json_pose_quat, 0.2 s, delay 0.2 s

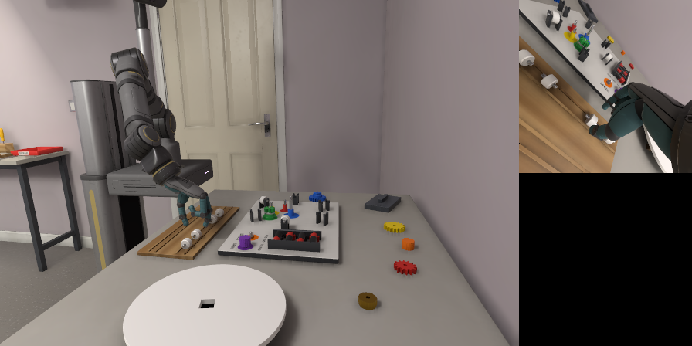R 360 -376 50, 0 0 -100, 100 0 0, 23, tips 13 15 104, 13 64 105, 5 36 62. Base. Camera 691 -1020 319, -25 94 -22, 97 25 -5
{"arm": {"position": [0.360, -0.376, 0.050], "rotation": [0.000, 0.706, 0.708, -0.002], "gripper": 0.023, "thumb": [0.013, 0.015, 0.104], "index": [0.013, 0.064, 0.105], "middle": [0.005, 0.036, 0.062]}, "base": [0.000, 0.000, 0.000]}

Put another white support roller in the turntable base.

{"arm": {"position": [0.360, -0.376, 0.026], "rotation": [-0.002, 0.706, 0.708, 0.001], "gripper": 0.015, "thumb": [0.013, 0.021, 0.104], "index": [0.013, 0.059, 0.105], "middle": [0.005, 0.037, 0.063]}}
